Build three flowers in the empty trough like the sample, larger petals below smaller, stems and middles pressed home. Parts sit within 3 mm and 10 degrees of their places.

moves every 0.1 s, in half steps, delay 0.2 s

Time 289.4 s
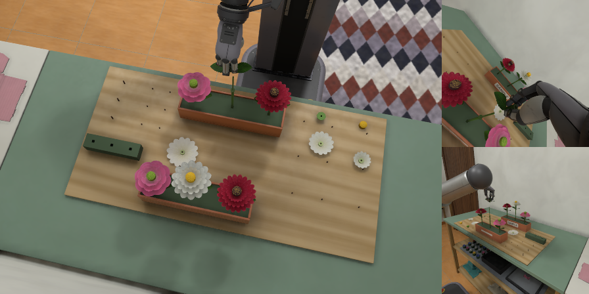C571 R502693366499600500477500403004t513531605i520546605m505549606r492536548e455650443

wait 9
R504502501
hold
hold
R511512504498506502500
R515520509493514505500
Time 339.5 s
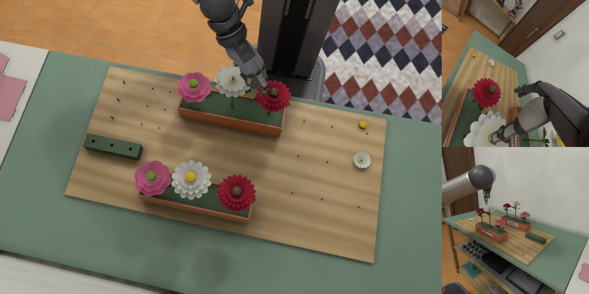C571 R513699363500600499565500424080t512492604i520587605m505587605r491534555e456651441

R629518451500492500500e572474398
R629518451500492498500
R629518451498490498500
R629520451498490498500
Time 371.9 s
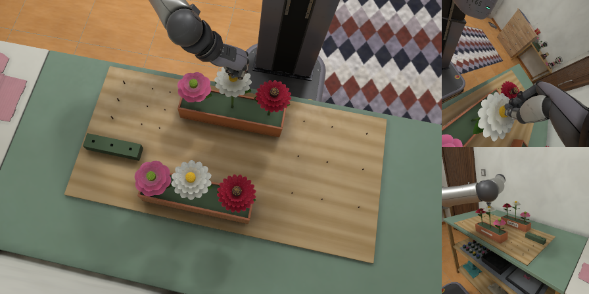C571 R503702367500600499600500491000t512533605i519539604m505539604r491534552e453664436

hold
R500508502t501505499i501502501m500503502r500500501
R499488504t500486502i504520504m503522505r500499503
R494462511t500465501i504540503m503542504r500499504
R487438524t500459498i501542500m502547501r500499504e495500517
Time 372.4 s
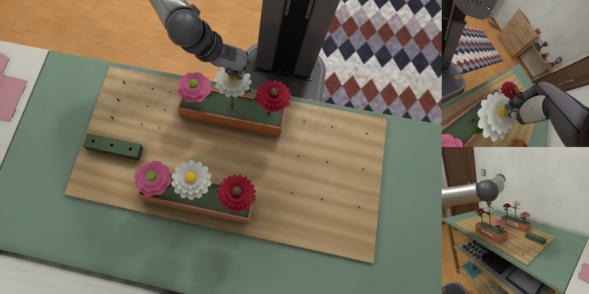C571 R503702367500600500600500491000t513532605i520540605m505539604r491535550e453664435

R470428549i499532496m498533496r500500503
R452434570i497517496m497515497
R437444584
R433452587
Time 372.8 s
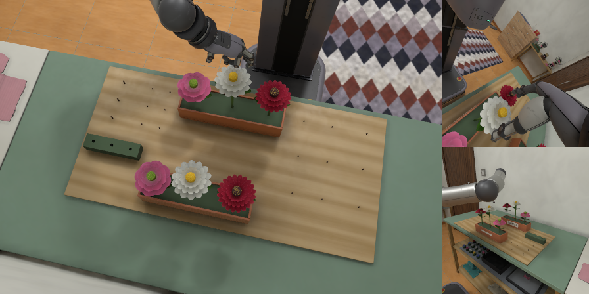C571 R500693370500600500600500491076t513495605i522581607m507585607r491534555e452663438

R443462577
R458472561
R474482540
R488490522
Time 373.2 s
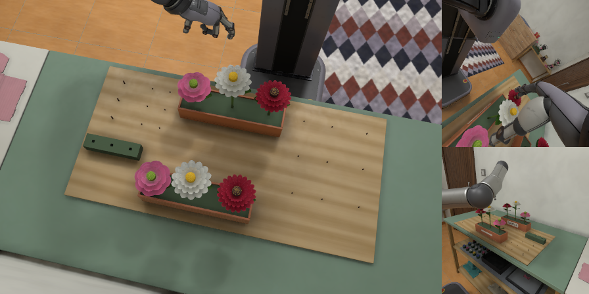C571 R487684386500600500600500491080t513490603i520589604m505590606r491534555e450666451

R496496509
hold
hold
hold
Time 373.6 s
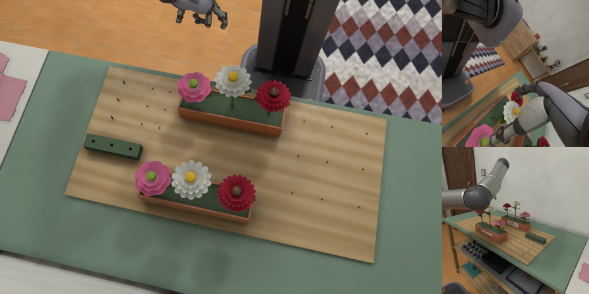C571 R485682389500600500600500491080t513490603i520589604m505590606r491534555e449668455

hold
hold
hold
hold
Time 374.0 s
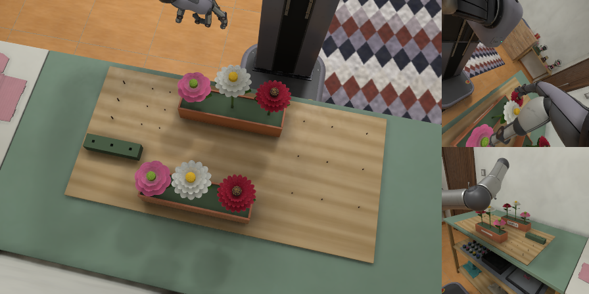C571 R484682389500600500600500491080t513490603i520589604m505590606r491534555e449668455

hold
hold
hold
hold
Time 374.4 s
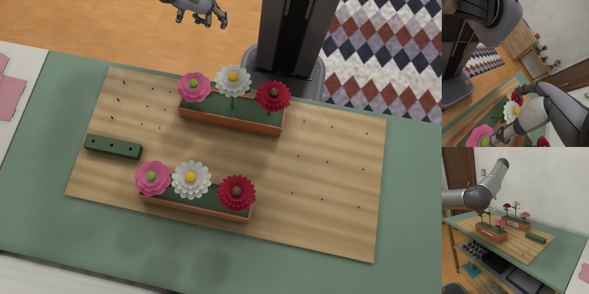C571 R484682389500600500600500491080t513490603i520589604m505590606r491534555e449668455

done
